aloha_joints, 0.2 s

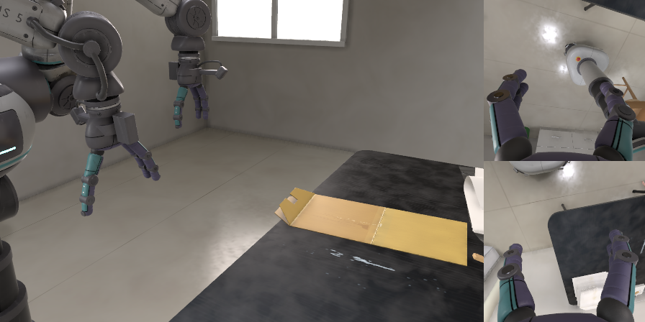R joints 140 -7 46 83 -23 -60 -34, 324 42 220, 1 11 -99, 8 99 11, 83, tips 0 -50 96, 8 49 97, -8 49 97. L joints 159 -14 -50 124 33 -59 32, 222 310 235, 2 -5 -100, 15 -99 5, 74, tips 0 43 96, 8 -42 97, -8 -42 97. Torso joints 263. Camera 694 -286 428, -49 80 -34, 85 52 0
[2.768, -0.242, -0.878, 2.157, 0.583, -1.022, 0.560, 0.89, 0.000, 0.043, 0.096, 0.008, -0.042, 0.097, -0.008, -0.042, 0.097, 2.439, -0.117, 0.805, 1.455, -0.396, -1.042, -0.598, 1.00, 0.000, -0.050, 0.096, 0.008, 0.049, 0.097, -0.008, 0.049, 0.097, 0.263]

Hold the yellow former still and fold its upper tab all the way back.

[2.726, -0.176, -0.907, 2.144, 0.645, -1.005, 0.634, 0.67, 0.000, 0.034, 0.096, 0.008, -0.031, 0.097, -0.008, -0.031, 0.097, 2.436, -0.062, 0.803, 1.529, -0.370, -0.911, -0.548, 1.00, 0.000, -0.050, 0.096, 0.008, 0.049, 0.097, -0.008, 0.049, 0.097, 0.263]
